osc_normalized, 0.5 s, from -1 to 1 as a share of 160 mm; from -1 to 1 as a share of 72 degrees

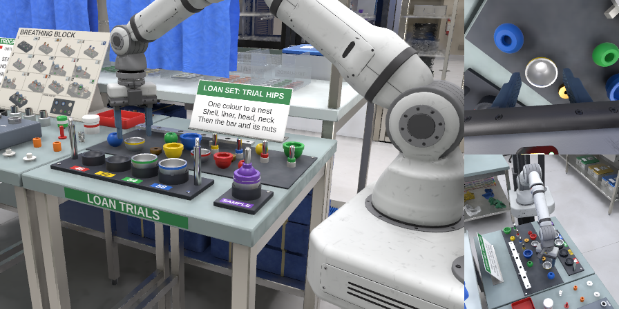R 733 35 48, 0 0 -100, -51 -86 0, 60. Camera -105 752 359, 57 -76 -32, -80 -60 2

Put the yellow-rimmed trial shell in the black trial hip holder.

[-0.003, 0.001, -0.076, 0.000, 0.000, 0.000, -0.10]
